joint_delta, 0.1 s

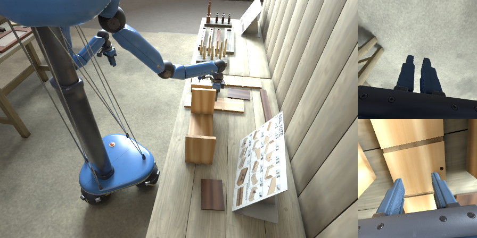R joints 33 31 59 0 -90 28, 530 -508 68, 0 0 -100, 87 49 0, 50. L joints 6 -20 130 0 -103 -6, 328 242 121, 12 1 -99, 0 100 1, 16. Torso joints 717. Base. Camera -513 -1069 993, 55 46 -69, 63 -77 -1

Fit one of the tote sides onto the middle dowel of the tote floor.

R500500495500506499500 B500500500
